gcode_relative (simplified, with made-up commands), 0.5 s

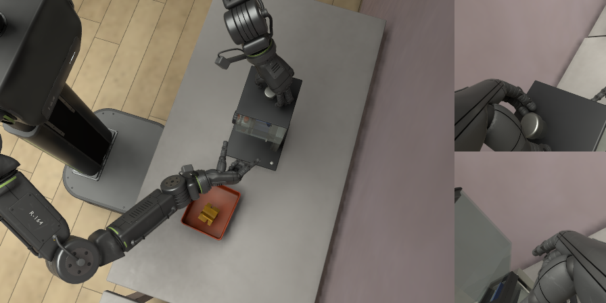R 556 8 196, 19 97 -14, 98 -19 0, 60, tips 12 -10 103, 13 88 104, 5 36 62, -8 34 55, -18 34 48. L 586 116 378, -1 0 -100, -91 41 1, 47, tips 13 -9 104, 20 -69 106, 5 -69 105, -8 -34 53, -18 -33 48. Base. Camera 601 -261 1251, -8 24 -97, 95 30 0

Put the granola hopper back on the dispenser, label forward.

T1 G91 G1 X0.0 Y0.0 Z0.0 A0.0 B0.0 C0.0 S60.2
T1 M100 (ring) 0.0 0.1 1.2
T1 M100 (little) 0.5 -0.6 0.9
T2 G91 G1 X-13.2 Y9.0 Z35.1 A0.0 B0.0 C0.0 S78.7
T2 M100 (thumb) -0.1 17.4 -0.4
T2 M100 (index) -0.5 -17.0 -0.4
T2 M100 (middle) 0.1 -18.3 0.1
T2 M100 (ring) -0.2 -0.2 1.3
T2 M100 (little) -0.1 0.2 1.1
